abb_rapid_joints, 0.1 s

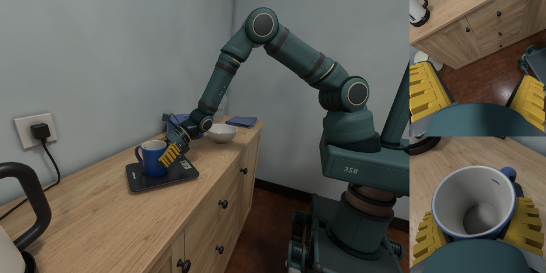R joints 54 35 -9 103 138 37 15, 442 -686 71, 74 -44 -52, -51 -86 0, 72. L joints -10 29 -9 96 40 67 37, 546 45 298, -10 -78 -62, -83 41 -39, 87. Torso joints 97. Camera 869 -296 360, -83 -42 -36, -46 89 3
T_ROB_R: MoveAbsJ [53.9,35.4,-9.5,103.2,138.2,36.8,14.7], vmax, fine, tool0;
T_ROB_R: g_MoveTo 71.8;
T_ROB_L: MoveAbsJ [-10.5,28.9,-9.0,95.6,39.7,66.9,37.3], vmax, fine, tool0;
T_ROB_L: g_MoveTo 86.9;
Set_torso [96.6];

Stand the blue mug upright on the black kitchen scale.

T_ROB_R: MoveAbsJ [53.8,35.3,-9.5,103.5,138.4,36.9,14.5], vmax, fine, tool0;
T_ROB_R: g_MoveTo 83.5;
T_ROB_L: g_MoveTo 87.0;
